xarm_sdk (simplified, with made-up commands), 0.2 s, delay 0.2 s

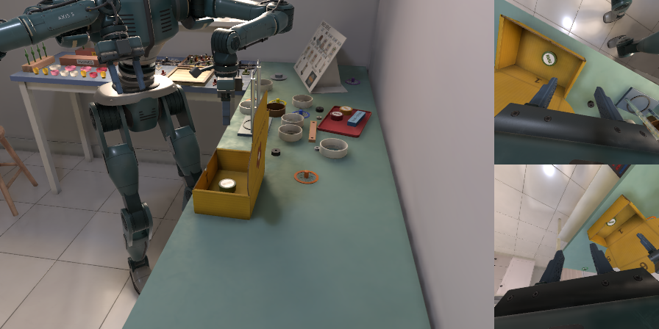R 357 -151 1057, 44 0 -90, 0 100 0, 50. L 449 83 951, 1 -3 -100, -85 52 -2, 71. Base. Camera 1352 -462 1415, -71 48 -51, 57 82 0
right.set_servo_cartesian([357.3, -151.1, 1057.2, -179.9, 25.9, -179.9])
right.set_gripper_position(383)
left.set_servo_cartesian([449.3, 83.1, 950.8, -178.6, -1.1, -121.6])
left.set_gripper_position(548)
base.move(0.0, 0.0, 0.0)

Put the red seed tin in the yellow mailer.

right.set_servo_cartesian([357.3, -150.9, 1057.4, -179.9, 26.0, -179.9])
left.set_servo_cartesian([422.4, 188.7, 973.3, -178.2, -3.1, -105.8])
base.move(0.1, -0.1, 0.0)
